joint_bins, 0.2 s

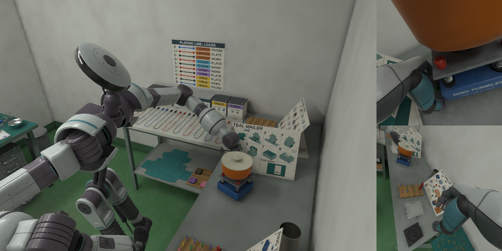R joints 119 120 -84 123 110 -74 -27, 346 -580 405, 1 0 -100, 86 50 0, 44, tips 21 26 153, 34 90 155, 9 91 155. L joints 71 65 -84 97 77 -28 9, 657 322 -1, -8 -17 -98, -90 43 0, 16, tips 24 -33 133, 26 -84 135, 9 -54 93. Torso joints 524. Base. Camera 648 -963 1127, -20 84 -51, 98 21 -3

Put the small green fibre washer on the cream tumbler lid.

128 128 128 128 128 128 128 96 128 128 128 128 128 128 128 128 128 128 128 128 128 128 128 128 35 128 128 127 128 128 128 128 128 128 128 128 128 128
